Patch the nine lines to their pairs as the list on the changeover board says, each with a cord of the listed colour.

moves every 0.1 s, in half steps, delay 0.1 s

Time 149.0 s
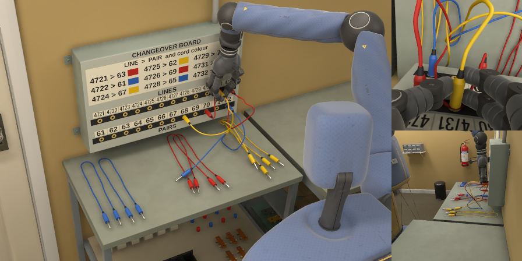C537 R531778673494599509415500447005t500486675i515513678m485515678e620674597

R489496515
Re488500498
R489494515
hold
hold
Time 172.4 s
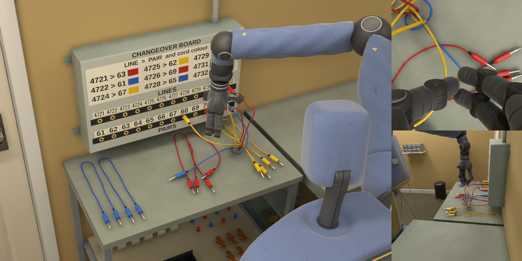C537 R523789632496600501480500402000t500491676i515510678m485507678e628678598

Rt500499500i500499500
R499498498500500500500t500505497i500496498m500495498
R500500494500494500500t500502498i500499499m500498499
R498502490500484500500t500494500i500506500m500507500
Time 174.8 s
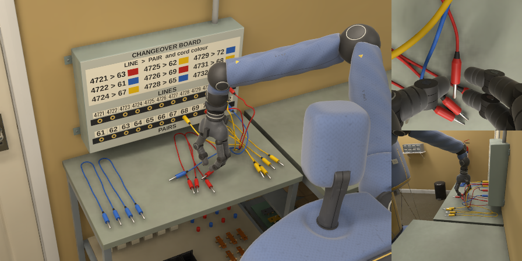C537 R520820619494599484579494438014t500482675i515518677m485518677e622690603

R500530496i500503501e500532511
R499520496t500498501e503536512
R499516498e504536511
Re500524506
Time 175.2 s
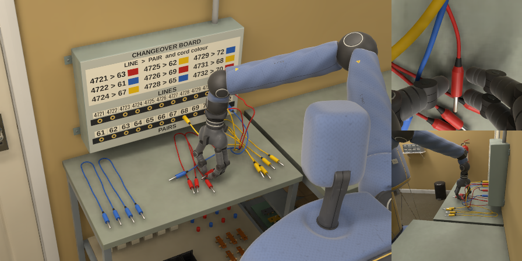C537 R520824619494599484578495438018t500479676i515521677m485520678e623695605

R501510497t500503501i500496501m500496501
hold
Rt500504501m500495500
Rt500505500i500495500m500494499
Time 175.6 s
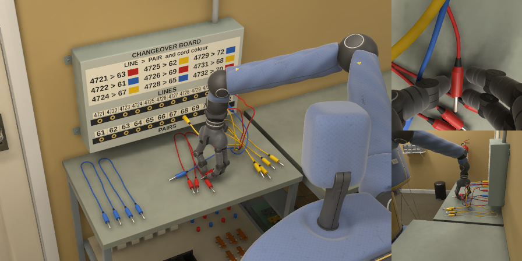C537 R520824619494599484578495438014t500482677i515520678m485517679e623696605

Rt500505500i500495500m500494499
Rt500500499i500495500m500499500
Rt500499500i500498500
Rt500506498i500496499m500495498
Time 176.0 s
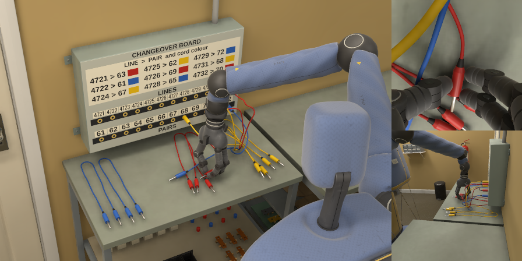C537 R520824619494599484578495438012t500482676i515518678m485515679e623696605

Rt500513496i500492497m500490496
Rt500517494i500488496m500487495
Rt500515494m500487495
hold
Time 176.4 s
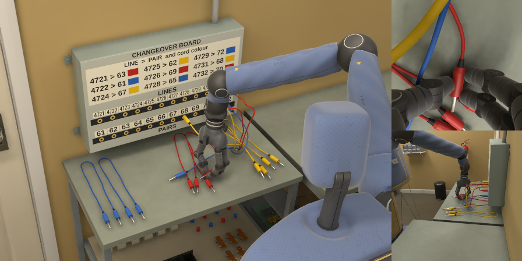C537 R520824619494599484578495438008t500486676i515518677m485514678e623696605

R501508497
R501504497
R500502496
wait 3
R501492497502502499500
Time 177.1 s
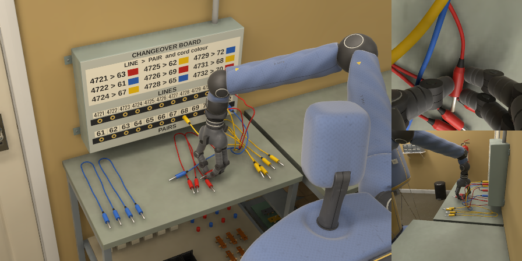C537 R520824619494599484578495438008t500486676i515517677m485514678e623696605

R502478499506506498500
R500456500512512497500
R500442500516516496500t500509496i500493498m500490496
R500444500513514495500
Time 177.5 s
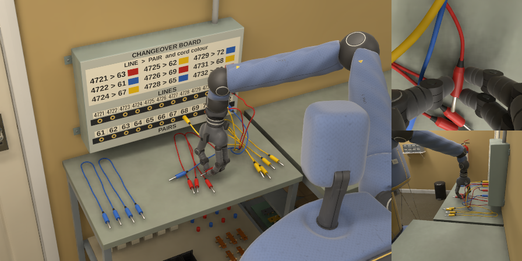C537 R520818620494599491574498433008t500486676i515517678m485514678e625691603

R501456502511510496500
R500478500506506498500
R499492498
hold
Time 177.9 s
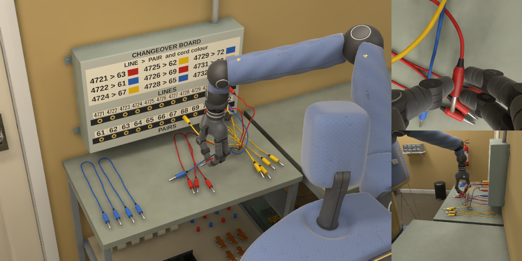C537 R521811621496600497569500428008t500485676i515517678m485514678e625687602

hold
R500490500499510498500
R501480504499524498500e497496499
R501468508502538499500e510494498
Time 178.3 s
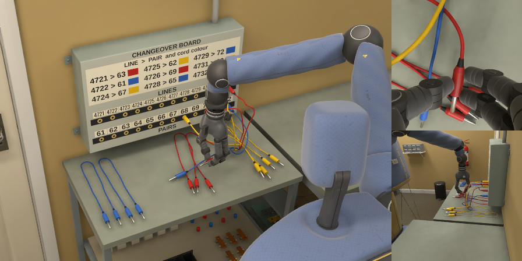C537 R521810621497600497565499424008t500485676i515517678m485514678e625686602

R503460512502548499500e514498499
R505458513500552500500t500511496i500492497e513498499
R503458514500554500500t500512495i500491496m500489495e512494497
R502458516500556500500t500514494i500489496m500488495
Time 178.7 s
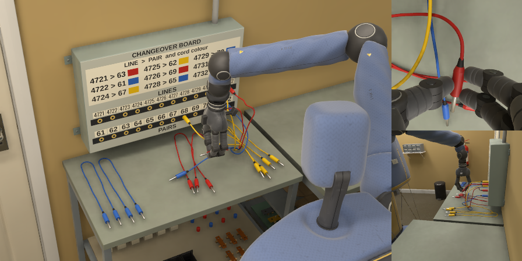C537 R522802624496600498533500406008t500485676i515517678m485514678e628684601

R500462517502556499500m500487495
R500468517502556499500
R497472520500554500500e491486495
R497476525500554500500e486474491
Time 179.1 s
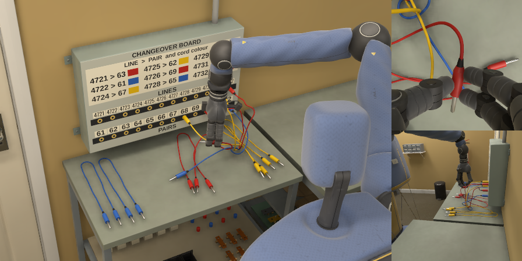C537 R522795629495600501490500401008t500485676i515517678m485514678e628683600

R494476524500554500500e483486496
R495482526502556499500e486502501
R492486529502556499500e482506503
R488490535500554500500e469490497
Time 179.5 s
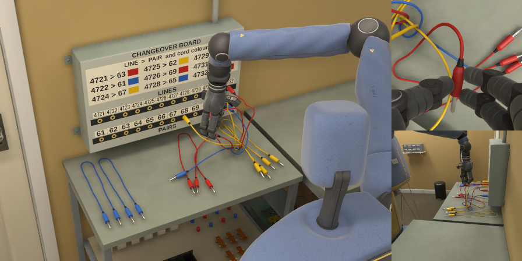C537 R521791635496600502450500414008t500485676i515517678m485514678e625681600

R484494545500554500500e460492497
R476504559502548499500e448516505
R471518568501540497500e438534512
R474520558500526500500e446530511
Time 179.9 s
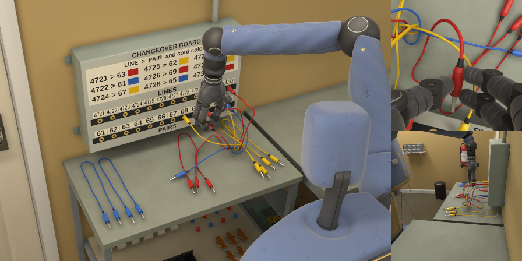C537 R517791647498600503421500439008t500485676i515517678m485514678e614682600

R481516538500512500500
R491504516
Rt500512495i500491497m500489496
R500498496t500511495i500492497m500491496
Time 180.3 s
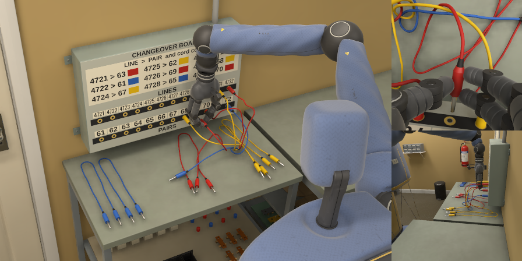C537 R514795655498600502416500446008t500485676i515517678m485514678e610684601

Rt500510496i500493498m500491497
hold
hold
hold
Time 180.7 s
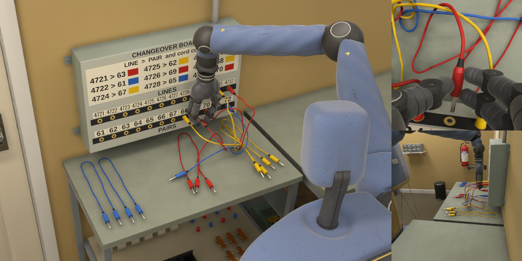C537 R513795655498600503416500446008t500485676i515517678m485514678e610684601

hold
R497496503503502501500
R494496511
R491498514500502500500
R489498515500502500500
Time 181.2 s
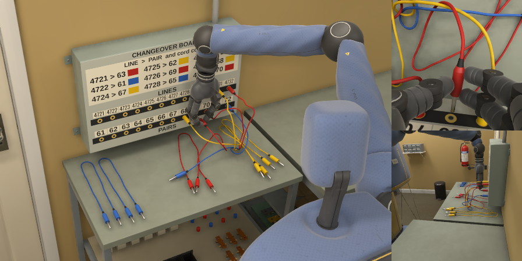C537 R513795657498600503415500447008t500485676i515517678m485514679e608685601

R491496514
R491494514
R492496512503500501500
R492498512
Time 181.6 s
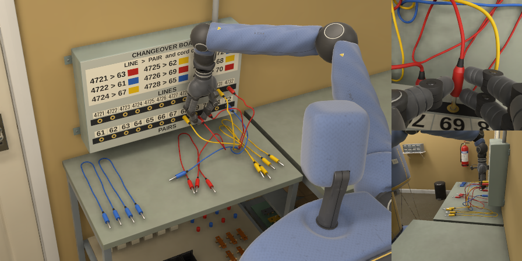C537 R511795661498600503415500448008t500485676i515517678m485514679e605686601

R495496509503500501500i500492497m500490496
Rt500505498i500495498m500493497
Rt500500501i500499500m500497499
Rt500498502i500501501m500498500
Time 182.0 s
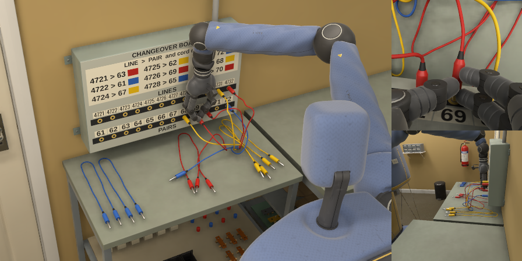C537 R510794662497600505415500448000t500492674i515512676m485510677e604686601

Rt500498501
R499498498t500500499i500500499m500499500
Rt500500499i500500499m500501499
R499498496t500499500i500502500m500503500
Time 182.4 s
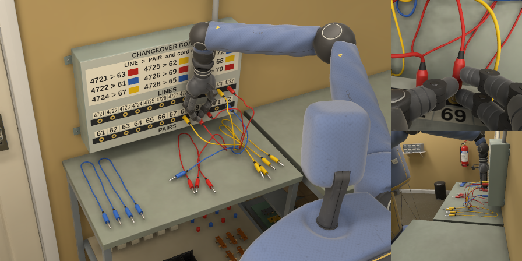C537 R510794663497600505415500448000t500491674i515513676m485509677e604686601

R499496496t500497500i500503500m500505500
R499488496t500495500i500505500m500506500
R500482494t500488502i500509501m500510501
R509488479t500488503i500506502
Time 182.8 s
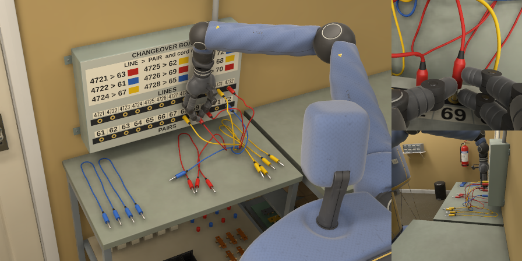C537 R510793662497600505415500448006t500487674i515516676m485514677e604685601

R517500467m500506501
R512502476t500496501i500502501m500503500
R503500490m500502500
hold
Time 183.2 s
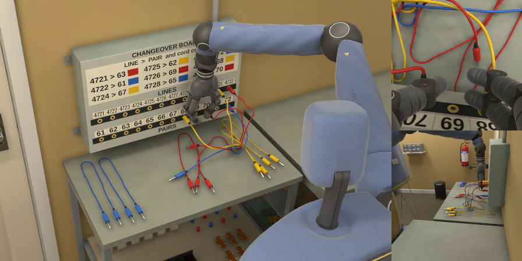C537 R512793658497600505415500448023t500477676i515522678m485521678e609685601

hold
hold
R504484483503496501500t500494500i500505500m500505500
R510470466503490503500t500491500i500508500m500508500e528480495
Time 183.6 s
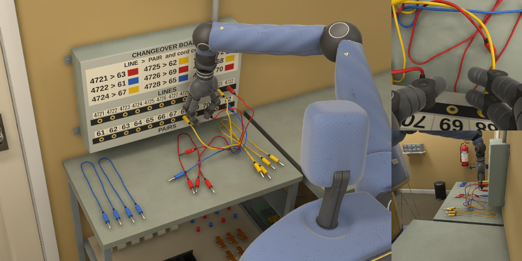C537 R512793658497600505415500447024t500476676i515523678m485522678e610684601

R515460445503480503500e544470491
R515460423503470503500t500496500e552472490
R510474412503462501500e544478491
R504488412500456500500e529486493
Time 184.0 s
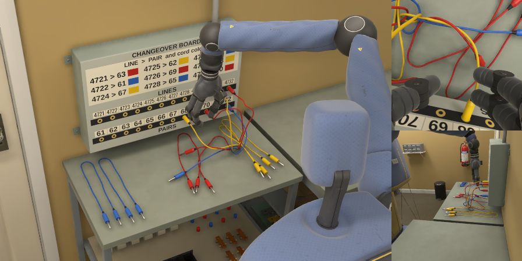C537 R515786645494599508426500433039t500468676i515530678m485530678e621676598

R499496427497462499500e516492496
R499498449497474499500
R498500473497488499500
hold
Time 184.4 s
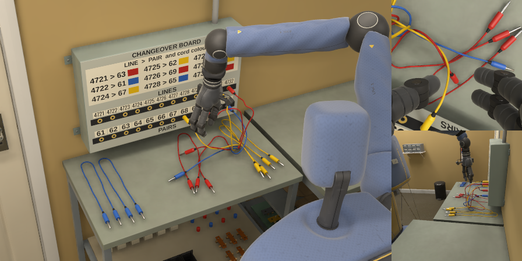C537 R515785631493600506445501417040t500468676i515530678m485530678e624674597

hold
hold
R488502498499492492500t500504500i500496500m500496500
R475508501500484483500t500505500i500495500m500495500
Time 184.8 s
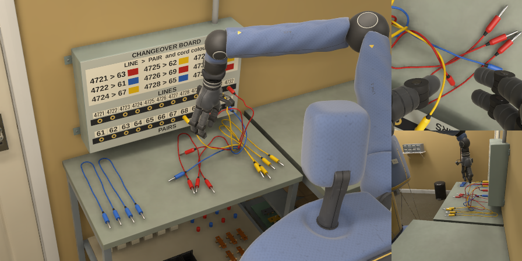C537 R515786631493600505445500416040t500468676i515530678m485530678e621674597

R460516503502480473500i500495500e379502494
R456522503505478468500t500501500i500499500m500499500
R454522503506476465500t500504499i500497499m500497499
R454520503508476467500t500502500i500498500m500498500
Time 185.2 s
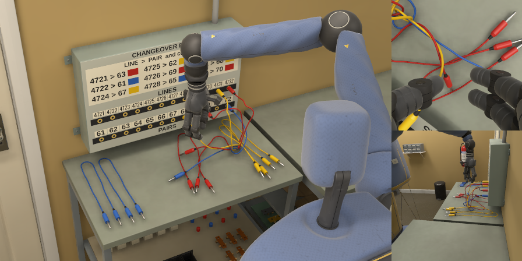C537 R507790632513599506461510409031t500473676i515526678m485526678e592673593

R453520501511478468500t500505499i500496499m500497499
R456522503511480468500t500509497i500492498m500493498
R456522503513480469500t500502500i500499500m500499500e356526445
R464532506514480471500t500497501i500502501m500501501e363522436
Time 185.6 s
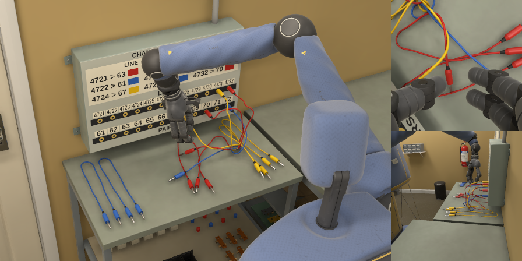C537 R498795634534593515480523405018t500480675i515520677m485521677e561676584

R477550511515482473500e369526431
R494560517513486480500e403534450
R514560520509492490500e456538487
R526548518
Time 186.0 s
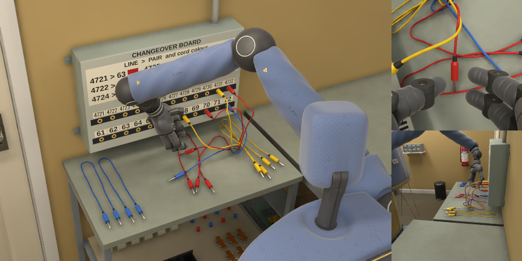C537 R494807637548583528497533406025t500475676i515523678m485523678e542682574

R522534511502498499500
R513518506
hold
hold
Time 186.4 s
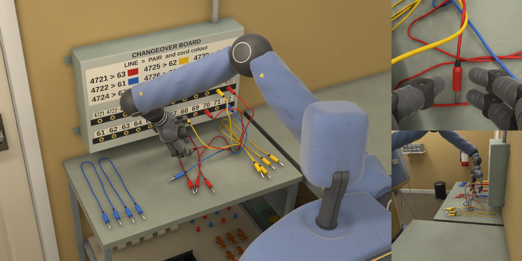C537 R498814640548583529498534406026t500475676i515523678m485523678e543684576

R506510500t500502500i500498500m500499500
R512524504498500501500m500498500
R515528505m500499500
R512524504498500501500t500503499i500497499m500497499
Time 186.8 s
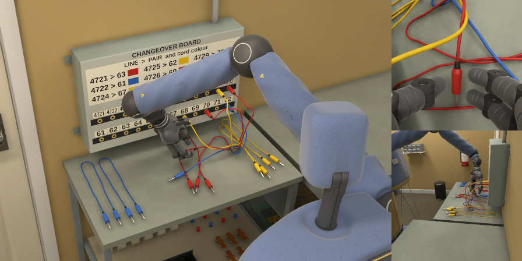C537 R500818641548583528498533406023t500477676i515522678m485522678e544687578

R507514501t500499500i500501500m500501500
Rt500500501i500501500m500500501
Rt500499501i500501501m500501501
Rt500503500i500497500m500497500
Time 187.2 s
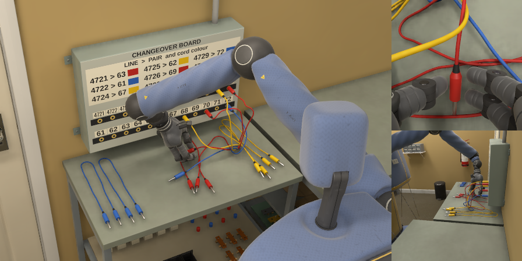C537 R501821641548583528498533406022t500477676i515522678m485522678e545688579

Rt500505500i500496500m500494500
Rt500505500i500495500
Rt500504500i500496500m500495500
R500496496t500505500i500495500m500494500
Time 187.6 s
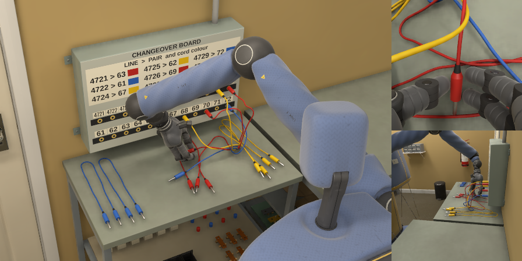C537 R501821641548583528498533406014t500481677i515518678m485517678e545688579

Rt500499500i500495500m500499500
Rt500503499i500498499m500497499
Rt500508497i500495498m500494497
Rt500514494i500493496m500490496
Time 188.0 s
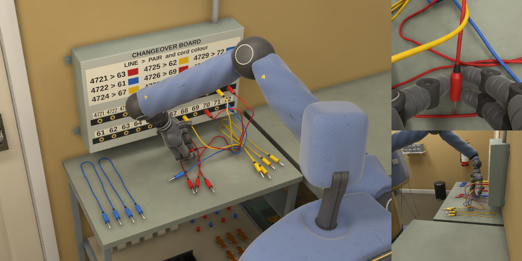C537 R501820641548583528498533406012t500481677i515515678m485516679e545688579

Rt500514494i500491496m500490496
Rt500514494i500490496m500489496
Rt500513495
hold
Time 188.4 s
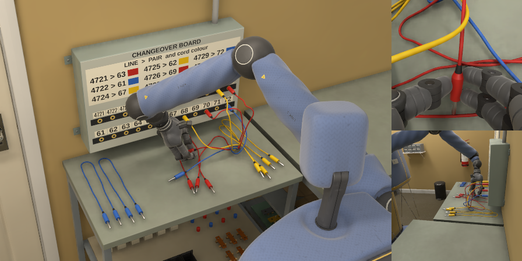C537 R501820641548583528498533406009t500484676i515516678m485515678e545688579

hold
R502488495
R506474489499500503500
R503454481494502511500
R501438476488506520500
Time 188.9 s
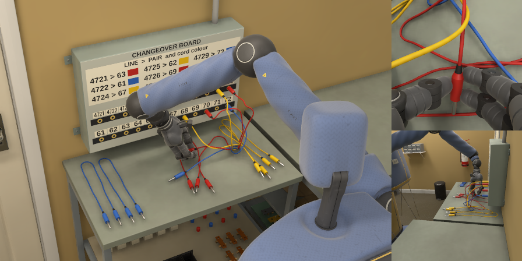C537 R502817640546585527497532405009t500484676i515516678m485515678e550683581

R505426474485514527500e588448527
R509424475484522535500e615452536
R513428480484528536500e631468543
R518438486487534537500e635484543
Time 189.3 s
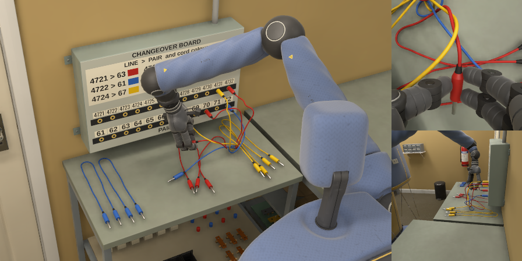C537 R503802635528595514479520404009t500484676i515516678m485515678e576671587

R524450495492538533500
R530460499495542530500
R535470507500546526500
R539480517503548523500
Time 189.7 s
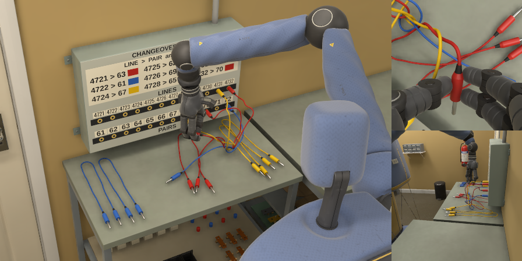C537 R508792634507600505448508415009t500484676i515516678m485515678e604670594

R538490526504550520500
R536498535507550517500
R518510551507544512500e538530515
R499522563506534510500e504534516
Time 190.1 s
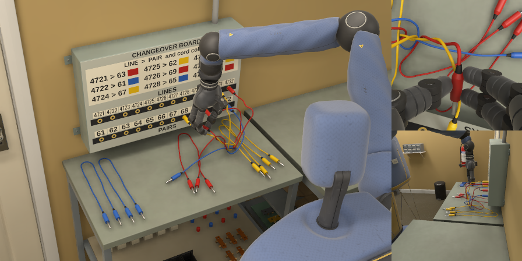C537 R517791642495599509420502440009t500484676i515516678m485515678e620676598

R487522555507522506500e486532514
R487516537505510502500e480522510
R491506516
R497498503
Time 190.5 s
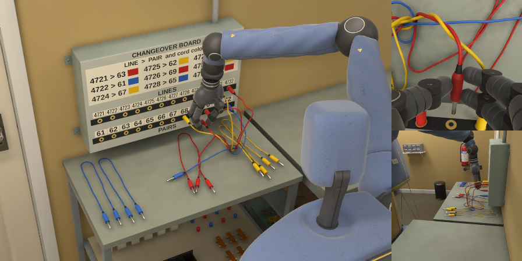C537 R515796653493599513412500452009t500484676i515516678m485515678e618680599

R499496498
hold
hold
hold
hold
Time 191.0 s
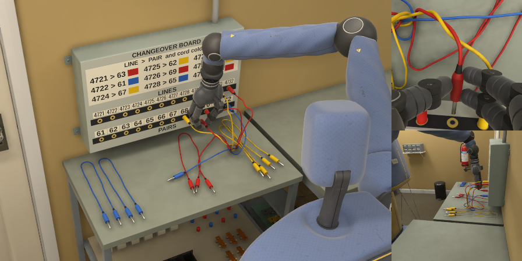C537 R514796653493599513412500452009t500484676i515516678m485515678e618680600

R499496496
hold
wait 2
R495498504
R493500509503500501500
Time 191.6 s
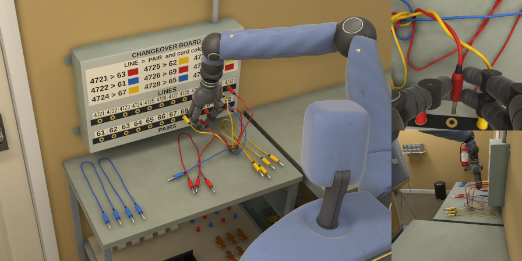C537 R514796654493599513412500452009t500484676i515516678m485515678e617680600

R492500512503500503500
R492498512503500503500
R492498512
R492498512
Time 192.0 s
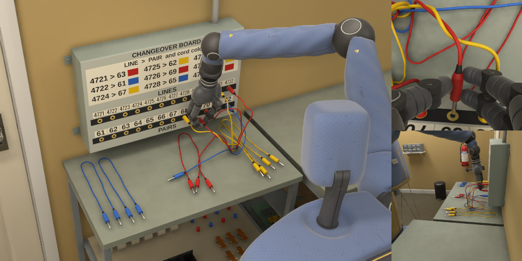C537 R512796657492599515412500452009t500484676i515516678m485515678e616681600

R492498512
R492496512
R492496512
R492496512
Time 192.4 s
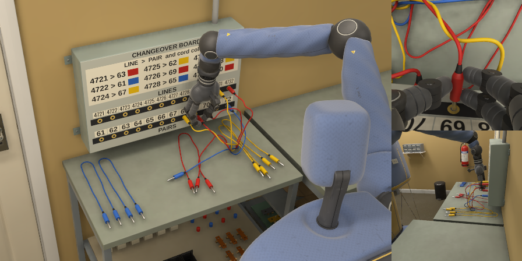C537 R511796660492599515412500452009t500484676i515516678m485515678e614682600

R493496509
hold
hold
R499498496499498498500t500509496i500492497m500491496
R501502493497494497500t500503499i500497499m500497499
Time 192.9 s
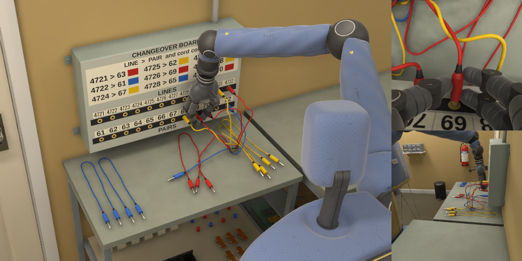C537 R510796661492599515413500452009t500484676i515516678m485515678e612682600

R503504490495490498500t500499500i500501500m500501500
R504502488497492497500t500498500i500502500m500503500
R503502490497496497500t500498500i500503500m500504500
R500498494m500503500
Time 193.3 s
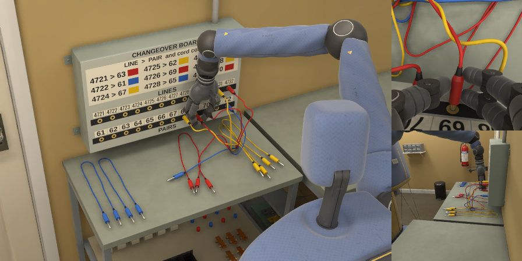C537 R511797660493599512415500447013t500481676i515517678m485515678e611683600

R500498494500498500500
Rt500504500i500496500m500498501
R499498496t500505500m500497501
Rt500500501m500496500e488500498
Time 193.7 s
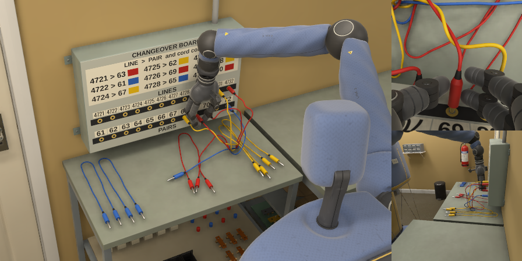C537 R511797660492599511416500446012t500481677i515517678m485515678e612683600

Rt500499500i500495500m500501500
hold
Ri500495500
Rt500508497i500496498m500495498
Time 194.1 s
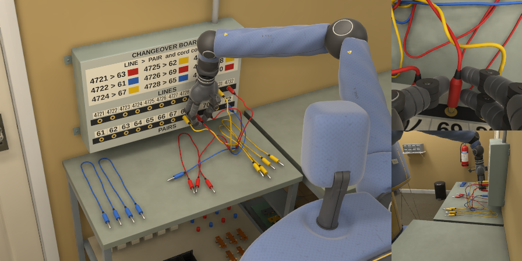C537 R511797660493599511416500446011t500480677i515513678m485514678e611682600

Rt500523489i500485493m500483493
Rt500536480i500475487m500473487
Rt500538477i500472484m500470484
Ri500472485m500471485
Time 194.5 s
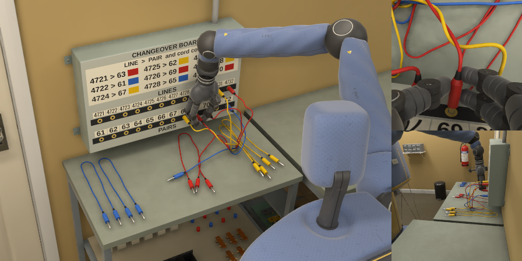C537 R511798660493599511416500446005t500484676i515511677m485513677e611682600

Rt500533481i500475487m500474487
Rt500529485i500479490m500477490
R496496501t500526487i500481491m500479491
R494494507
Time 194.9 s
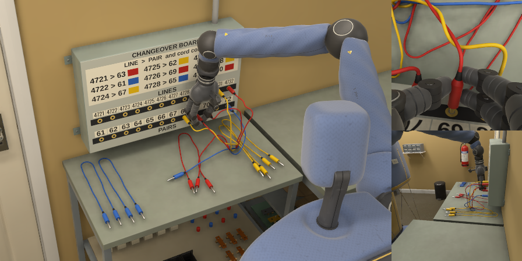C537 R511798660493599511416500446005t500484675i515511677m485513677e611682600

R490494513t500530484i500478489m500476489
R488496518t500533481i500475487m500473487
R487494520t500536478i500472485m500471485
R485494523
